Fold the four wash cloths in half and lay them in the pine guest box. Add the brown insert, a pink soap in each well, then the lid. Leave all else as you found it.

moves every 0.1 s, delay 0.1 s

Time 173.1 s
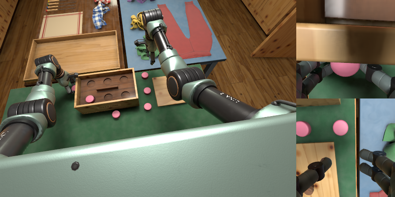C565 R507654382500600500483500599041t500470645i512529647m488528646e533597306 L390687352504600501517500401037t500528646i512473647m488475647e416604281

hold
hold
hold
L501499499
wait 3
L501492499
L500483499
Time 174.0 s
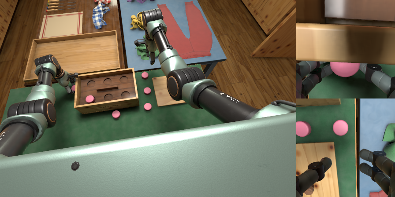C565 R507654382500600500483500599041t500470645i512529647m488528646e533597306 L390687352504600501517500401036t500527645i512474646m488475646e416604281

L500474499
L500470498
L500470498
L501473498499499500500
L501475499499494500500
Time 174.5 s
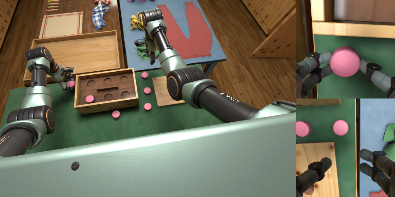C565 R507654382500600500483500599041t500470645i512529647m488528646e533597306 L389675352504600501516501401036t500527645i512474646m488475646e414607277

L502476500500488500500
L503479499500485500500
L505479498500484500500
L506481498500483500500
L506484498500483500500
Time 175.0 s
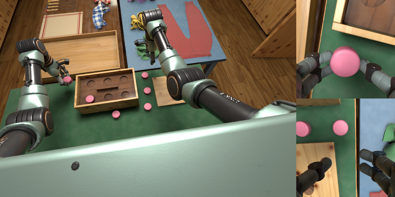C565 R507654382500600500483500599041t500470645i512529647m488528646e533597306 L391662352504600502538500408036t500527645i512474646m488475646e413608275

L506489498500484500500
L507492499500484500500
L508496499500484500500
L509499499500484500500
L511500498500484500500
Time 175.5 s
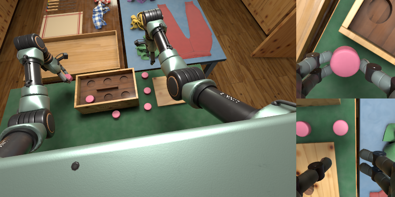C565 R507654382500600500483500599041t500470645i512529647m488528646e533597306 L394657352503600503563500423036t500527645i512474646m488475646e414609274

L512500498500483500500
L513500498500484500500
L514499499500484500500
L515499500500484500500
L516500500500484500500
